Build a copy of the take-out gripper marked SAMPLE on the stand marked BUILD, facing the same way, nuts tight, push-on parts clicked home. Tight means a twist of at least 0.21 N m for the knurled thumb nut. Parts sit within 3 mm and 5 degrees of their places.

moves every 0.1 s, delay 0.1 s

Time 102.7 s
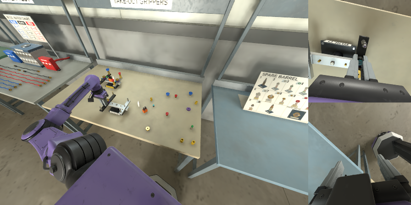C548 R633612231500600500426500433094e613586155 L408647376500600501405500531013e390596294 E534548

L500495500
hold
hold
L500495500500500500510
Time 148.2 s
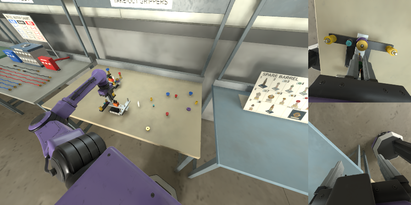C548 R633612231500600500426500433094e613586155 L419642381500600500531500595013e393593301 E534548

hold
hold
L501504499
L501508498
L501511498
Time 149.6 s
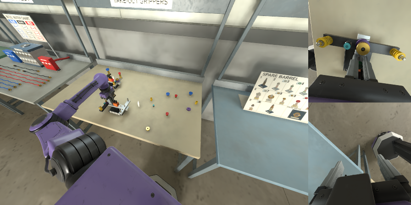C548 R633612231500600500426500433094e613586155 L419648381500600500531500595013e393595301 E534548

L500507499
L500508499
L500511499
L500513499
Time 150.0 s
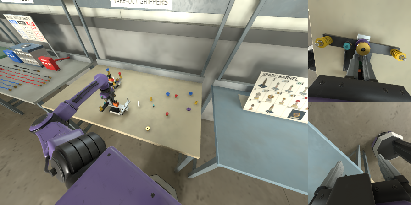C548 R633612232500600500426500433094e613586156 L419648382500600501531499595013e393595302 E534548

hold
hold
L500509499
L500505499
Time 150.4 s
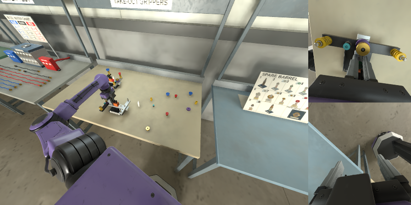C548 R633612232500600500426500433094e612586156 L419649382500600501531499595013e393594302 E534548

L500500499
L500497499e500503498
L500496499
hold
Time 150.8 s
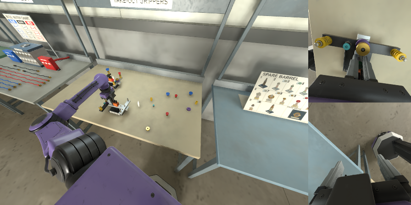C548 R634612231500600500426500433094e613586155 L419648380500600500531500595013e394595300 E534548

hold
hold
L500496499500500500513
hold
hold
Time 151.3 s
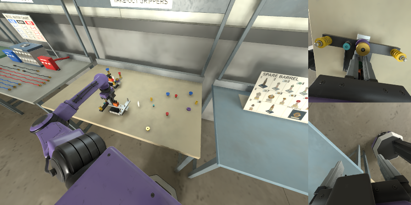C548 R634612231500600500426500433094e613586155 L419648381500600500531500595026e394595300 E534548

hold
L500498500
L500493500
L500480500
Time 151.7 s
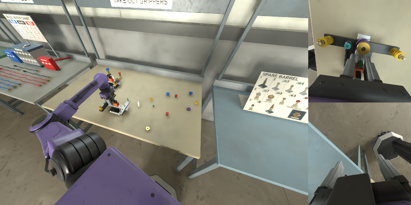C548 R633612231500600500426500433094e613586155 L419647381500600500531500595026e393594301 E534548

L500467499
L505456496
L512451490
L522454482
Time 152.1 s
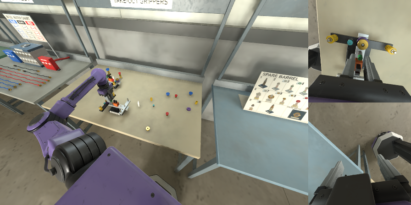C548 R633612231500600500426500433094e613586155 L420635380500600501531499595026e392591301 E534548

L533464473
L540473467e497496496
L544478464e498495498
L544479463e498494499
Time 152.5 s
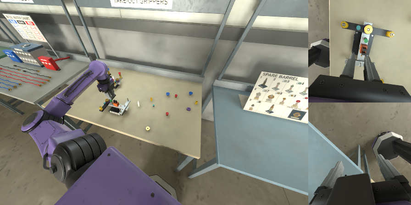C548 R633612231500600500426500433094e613586155 L431623371500600501531499595026e391589300 E534548

L545480462
L543481463
L541482465
L534485471
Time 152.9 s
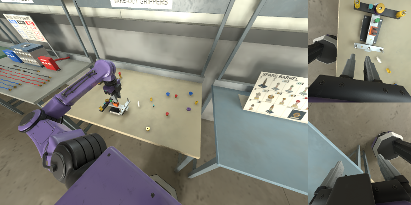C548 R633612231500600500426500433094e613586155 L446616359499600501531499595026e391585301 E534548

L525489479
L515494487
L508497493
hold
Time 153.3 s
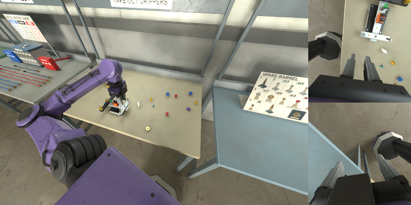C548 R633612231500600500426500433094e613586155 L455612352499600501531500595026e391582303 E534548

hold
L500500500
hold
B500500502
B501500508
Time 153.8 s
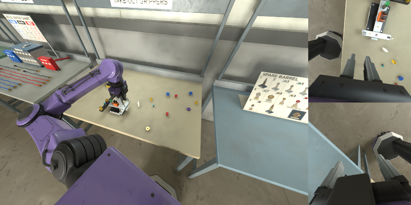C548 R633612231500600500426500433094e613586155 L455612351500600500531500595026e391582303 E534548

B502500518
B503500528
L499501500 B503500536
R500500502 B504500544
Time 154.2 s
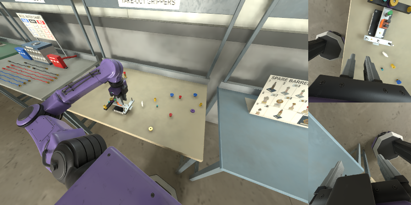C548 R633612231500600500426500433094e613586155 L455612351500600500531500595026e391582303 E534548

B505500553
L499500500 B506500560
L499500501 B506500566
B506500571
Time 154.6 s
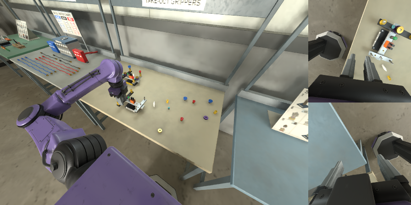C548 R634612232500600500426500433094e613586156 L455612351500600500531500595026e391582303 E534548

R499499500 B507500576
R499499500 L499500499 B508501580
L499500500 B508501582
B507501583
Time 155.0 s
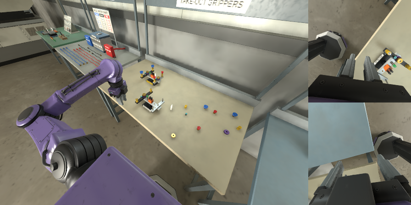C548 R633612232500600500426500433094e613586156 L454612351500600500531500595026e391583302 E534548

B507501583
B507501583
B507501580
B507501577
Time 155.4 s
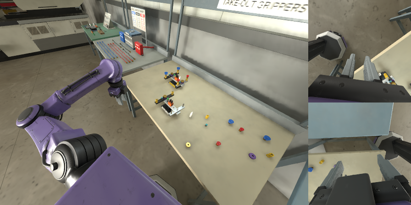C548 R633612232500600500426500433094e613586156 L454612351500600500531500595026e391583302 E534548

B507501573
B506501567
B505501560
B504501554
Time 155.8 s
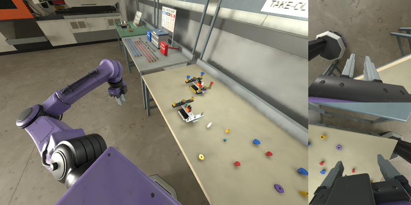C548 R633612232500600500426500433094e613586155 L454612351500600500531500595026e391583302 E534548

R500500499 L501500499 B504501547
L501500500 B503501538
B502501529
R500500499 B501501519
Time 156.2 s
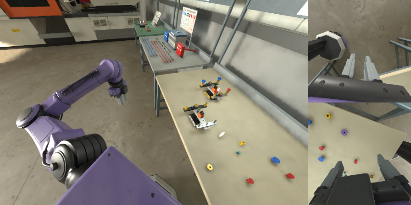C548 R633612232500600500426500433094e613586155 L455612351500600500531500595026e391582302 E534548

R500500498 L501499499 B500501510
R500500498
hold
L501500500
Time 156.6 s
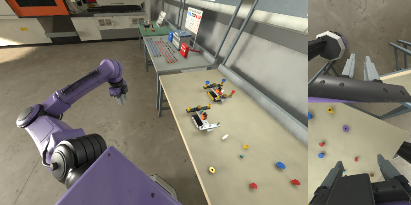C548 R633612232500600500425500433094e613586155 L455612351500600500531500595026e391582303 E534548

hold
hold
hold
hold
E490500
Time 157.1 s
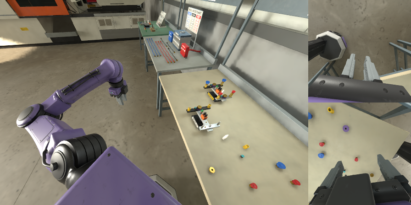C548 R633612231500600500426500433094e613586155 L455612351500600500531500595026e391582303 E534548

E466500
E434500
E400500
E374500
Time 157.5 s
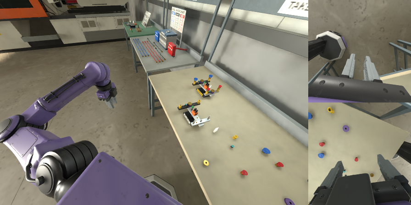C548 R630612260500600500442500419094e626586181 L430612338500600500510500599026e378582277 E522548

E357500
E353500
E362500
E383500
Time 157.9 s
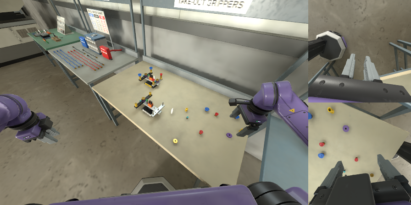C548 R590612327500600500498500400094e631586260 L381612278500600500452500588026e373582198 E487548

E415500
hold
hold
hold
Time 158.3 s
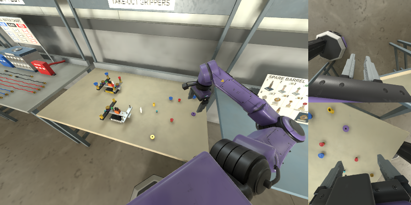C548 R558612348500600500527500404094e617586295 L372612241500600500429500570026e387582162 E471548

hold
hold
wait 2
R503506503500500500460
R506514506
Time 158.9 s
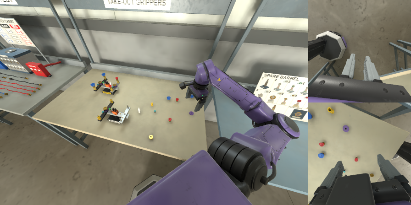C548 R557612348500600500528500404093e617586296 L372612240500600500428500570026e387582161 E470548

R512529513
R517541518
R521551523
R523555525
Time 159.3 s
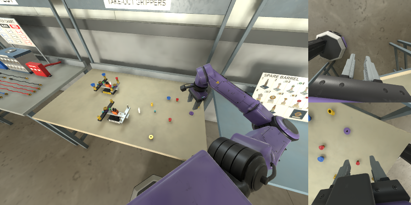C548 R562623353500600500528500404054e617590294 L372612240500600500428500570026e387582161 E470548

R523558527
R523558526e496516497
R523556526e494516501
R521552524
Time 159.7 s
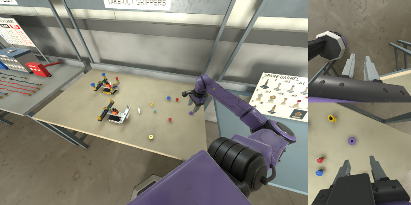C548 R570643362500600499527499404054e616595293 L372612240500600500428500570026e387582161 E470548

R517541519
R512529513
R506515507
hold
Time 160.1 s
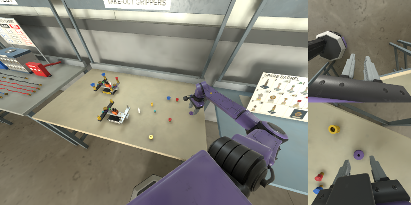C548 R575656368500600500528500404054e614597294 L372612240500600500428500570026e387582161 E470548

hold
hold
R500504500
R500509499
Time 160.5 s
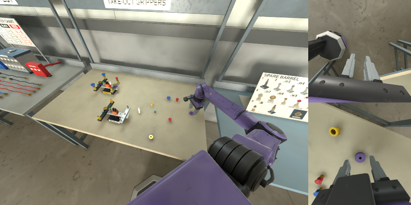C548 R575657369500600500528500404054e614598294 L372612240500600500428500570026e387582161 E470548

R500514499
R500516499
R500514499
R500511500
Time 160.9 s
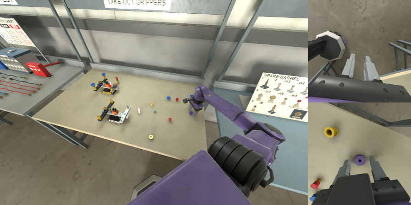C548 R575662368500600500528500404054e614599294 L372612240500600500428500570026e387582161 E470548

hold
R500503500
hold
R500500500500500500460
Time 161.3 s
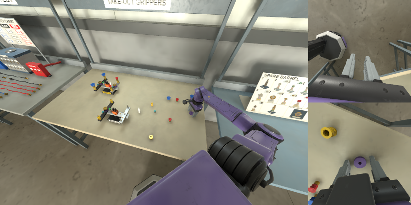C548 R575664368500600500528500404054e613600294 L372612240500600500428500570026e387582161 E470548

R500500500500500500460
R500500500500500500460
R500500500500500500490
R500500500500500500490
R500500500500500500490
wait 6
Re504487503
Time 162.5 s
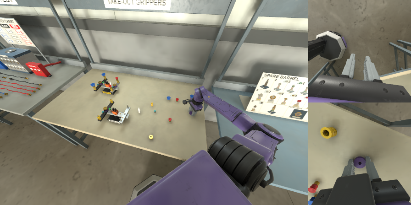C548 R575664368500600500528500404033e613600294 L372612240500600500428500570026e387582161 E470548

Re506478506
Re507471508
R499495499
R498489500
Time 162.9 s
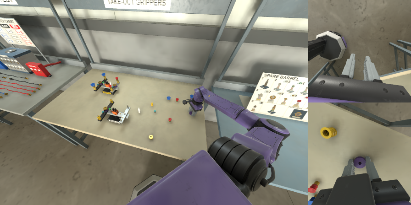C548 R575664368500600500527500404033e615592296 L372612240500600500428500570026e387582161 E470548

R489479499
R477472498500499500500
R460472496500497500500e496475519
R447478495500496500500e490449534
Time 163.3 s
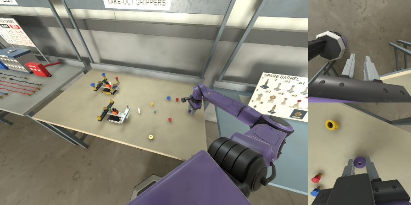C548 R568656368500600501529501404033e615588299 L372612240500600500428500570026e387582162 E470548

R440485494500496500500e478423545
R438488493
R436489493500497501500
R435489493499497502500
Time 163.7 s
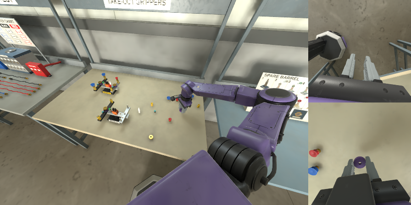C548 R548651365502600501532500405033e605562314 L372612240500600500428500570026e387582161 E470548

R434489493499496502500
R435489493500496502500
R434489493500496501500
R435488493500496501500
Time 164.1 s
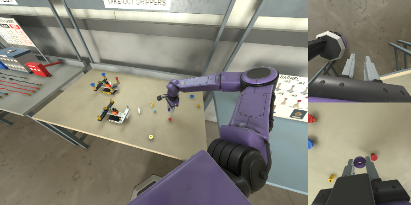C548 R525647363501600500537500407033e589553325 L372612240500600500428500570026e387582161 E470548

R435488493500496501500
R435488493500496501500
R435489493500497501500
R435489494500497501500
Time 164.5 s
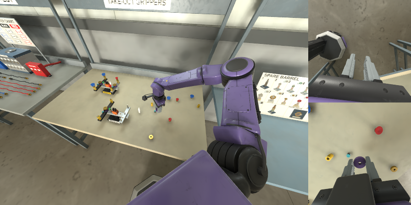C548 R503643360501600500541500409033e571549331 L372612240500600500428500570026e387582161 E470548

R435488494500497501500
R435488494500496501500
R435488493500496501500
R436488494501496501500
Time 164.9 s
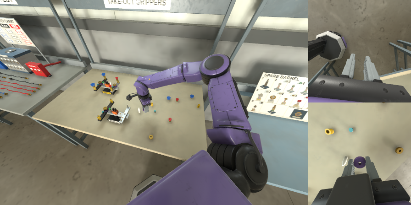C548 R481639358501600500545499411033e552548333 L372612240500600500428500570026e387582161 E470548

R436488494501496501500
R436488494501496501500
R440493494500497501500
R448499495500497501500
